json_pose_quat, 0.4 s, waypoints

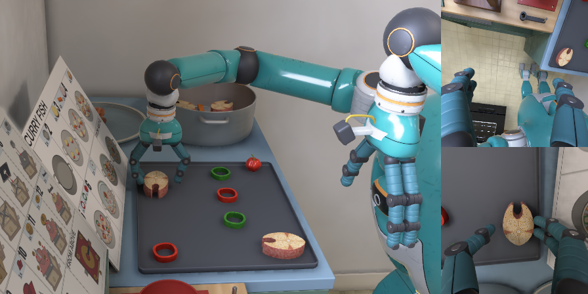R 585 -246 39, -1 -2 -100, 98 -21 -1, 64, tips 0 -42 146, 12 40 146, -12 40 147. L 376 244 264, 0 0 -100, 0 -100 0, 126, tips 0 75 145, 12 -74 147, -12 -74 147. Base. Camera 776 783 651, -27 -85 -45, -96 26 8
{"right": {"position": [0.585, -0.246, 0.039], "rotation": [0.004, 0.777, 0.629, -0.009], "gripper": 0.064, "thumb": [0.000, -0.042, 0.146], "index": [0.012, 0.040, 0.146], "middle": [-0.012, 0.040, 0.147]}, "left": {"position": [0.376, 0.244, 0.264], "rotation": [0.001, 1.000, 0.001, 0.000], "gripper": 0.126, "thumb": [0.000, 0.075, 0.145], "index": [0.012, -0.074, 0.147], "middle": [-0.012, -0.074, 0.147]}, "base": [0.000, 0.000, 0.000]}

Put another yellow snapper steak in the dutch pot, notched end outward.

{"right": {"position": [0.577, -0.244, 0.028], "rotation": [0.004, 0.775, 0.632, -0.009], "thumb": [0.000, -0.041, 0.146]}}
